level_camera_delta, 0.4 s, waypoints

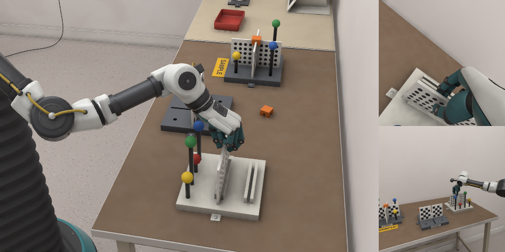R 74 776 945, 0 100 0, 98 0 -21, 12, tips 16 32 124, 24 58 126, 7 60 125, -9 40 66, -21 39 60. Base. Camera 901, -2 60 80, 100 3 0

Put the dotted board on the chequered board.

R500502500500500500488t500504500i500493500m500492500r500500500l500500500 B500500500
